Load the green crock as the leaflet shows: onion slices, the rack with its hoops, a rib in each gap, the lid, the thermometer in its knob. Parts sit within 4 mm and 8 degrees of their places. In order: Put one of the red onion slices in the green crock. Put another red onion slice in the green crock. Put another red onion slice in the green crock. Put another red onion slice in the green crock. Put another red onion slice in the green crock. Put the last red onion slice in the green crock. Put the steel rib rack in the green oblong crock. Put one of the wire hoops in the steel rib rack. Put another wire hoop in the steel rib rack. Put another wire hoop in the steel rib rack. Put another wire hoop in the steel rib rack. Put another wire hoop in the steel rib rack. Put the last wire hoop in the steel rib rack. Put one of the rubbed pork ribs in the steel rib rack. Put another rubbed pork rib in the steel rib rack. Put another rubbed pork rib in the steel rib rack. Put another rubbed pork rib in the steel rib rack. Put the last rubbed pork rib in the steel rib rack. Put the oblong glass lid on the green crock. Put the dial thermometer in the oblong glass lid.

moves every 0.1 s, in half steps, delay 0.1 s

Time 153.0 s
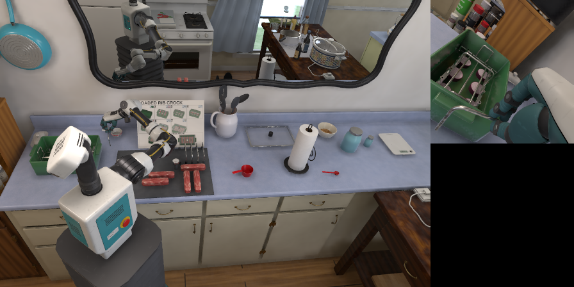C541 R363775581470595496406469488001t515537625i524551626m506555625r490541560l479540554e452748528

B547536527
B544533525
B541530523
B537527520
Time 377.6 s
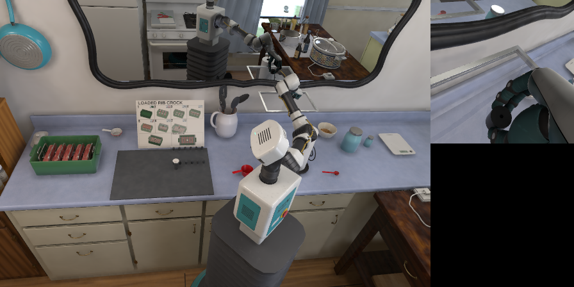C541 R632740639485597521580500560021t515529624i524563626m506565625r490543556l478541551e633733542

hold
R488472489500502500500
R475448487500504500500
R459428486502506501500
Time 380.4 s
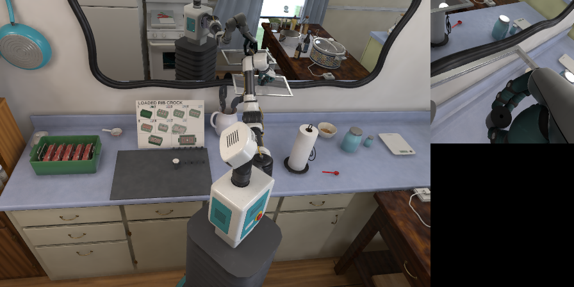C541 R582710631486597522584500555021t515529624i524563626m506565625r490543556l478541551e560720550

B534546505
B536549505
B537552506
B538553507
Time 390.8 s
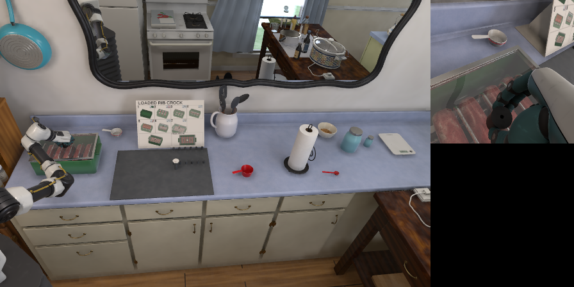C541 R311790564484597520578500562021t514528624i523563626m506565625r490543556l478541551e343766473

hold
hold
R499506497
R501500498
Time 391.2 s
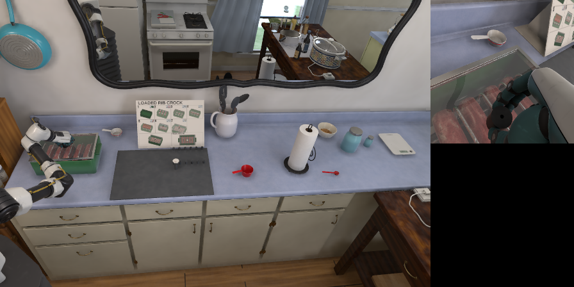C541 R311790564484596521579500562021t514528624i523563625m506564625r490543556l478541551e343767473

R500496500500504500500
R499494502500506500500
R498492503502506501500
R496490499503506499500
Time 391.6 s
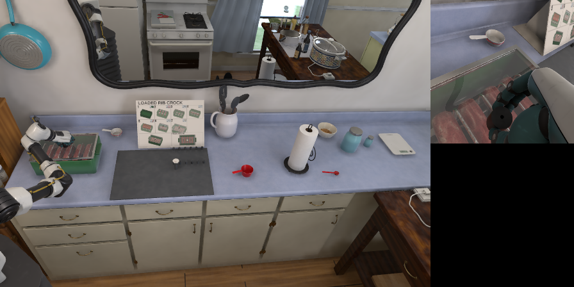C541 R311790565484596521580500560021t513528624i523563625m506565625r490543556l478541551e342767473

R492490497
R492492490t505523493i499489496
R496492485
R503492482
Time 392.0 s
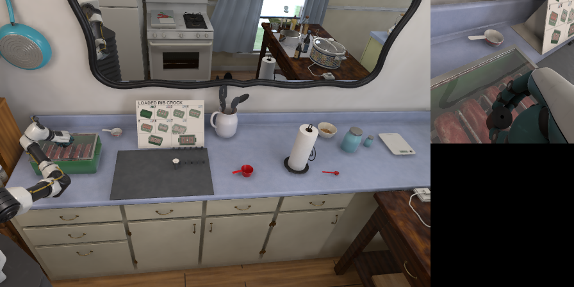C541 R310790565485596523581499558021t513529624i524563626m506566625r490543556l478541551e339768473

R506494485i498487496m500487495
R510494492
R512494501
R510494507
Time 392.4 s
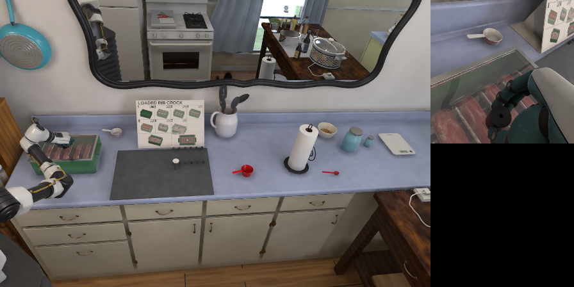C541 R311791563485596523581499558021t515529624i524563626m507565625r490543556l478541551e342768472

R503494509
R497496508
R493496503
R494496498
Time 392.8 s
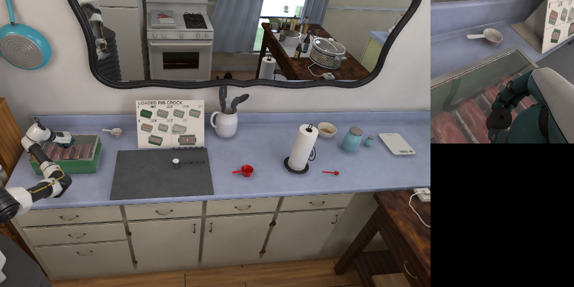C541 R311791565485596522581499558020t514528624i524562626m507564625r490543556l478541551e341767473

R496494495
R497494493500500500500
R496496495
hold
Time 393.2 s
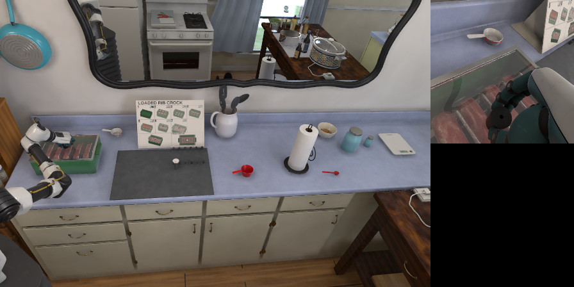C541 R311792565485596522581499558020t514528624i524562626m507564625r490543556l478541551e340768473

hold
Rt505523492i498489496m499489495
hold
hold
R501492496
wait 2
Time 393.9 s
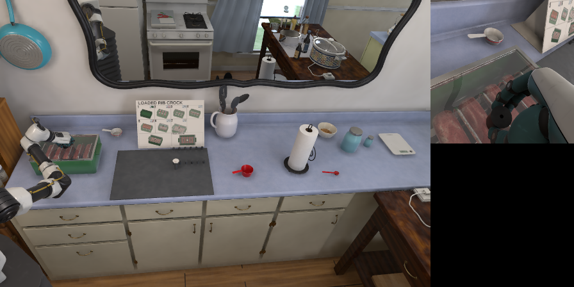C541 R311792564485596522581499558020t514528624i524563626m506565625r490543556l478541551e340768473

hold
R499496497t503514496i498493497m500493497
Rt500502500i500499500m500499500
Rt500498500i500502500m500502500
Rt500497500i500503500m500504500
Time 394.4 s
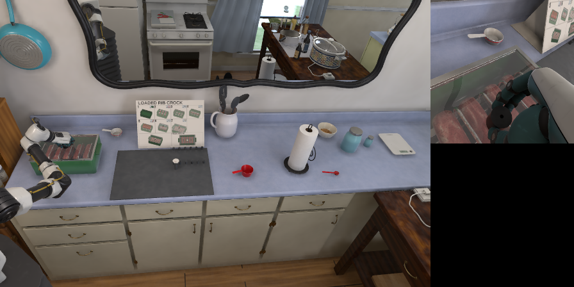C541 R311792564485596522581499558022t514528624i524564626m506566625r490543556l478541551e340768473

Rt501493500i500509500m500507500r500499501l500499501
Rt501490500i500513500m500511500r500500503l500499504
Rt501493500i499509500m500507500r500499504l500499503
Rm500503500r500497505l501499506
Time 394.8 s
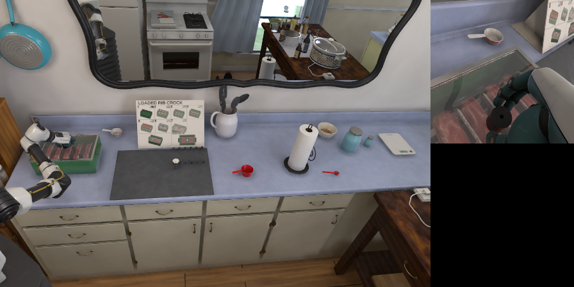C541 R310792564485596522581499558038t515520624i525573626m506574625r490542557l478541553e340768473

Rr500497504
Rr500498504
R499492497r500500502
R499480497r500500502l500500501
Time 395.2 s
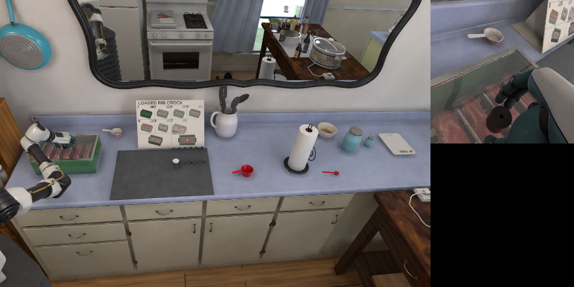C541 R311792564485596522581499558045t515517624i523577626m506577625r490539563l479539558e340768473

R499466497
R501454496r500501502
R508448498498498499500
R523446506495490497500
